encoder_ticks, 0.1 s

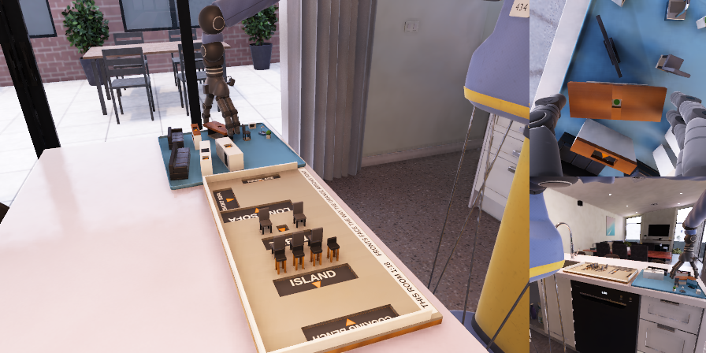R joints 103 60 -125 80 -67 10 -5, 773 -662 62, 0 0 -100, -41 91 0, 152, tips 0 -89 177, 15 88 178, -15 88 178. Torso joints 846. Base. Camera 992 678 515, -25 -86 -45, -96 29 -3
3221,2736,623,2955,1280,2165,1994,152,0,-89,177,15,88,178,-15,88,178,846,0,0,2048

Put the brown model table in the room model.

3216,2737,624,2955,1285,2163,1994,152,0,-89,176,15,88,178,-15,88,178,846,0,0,2048
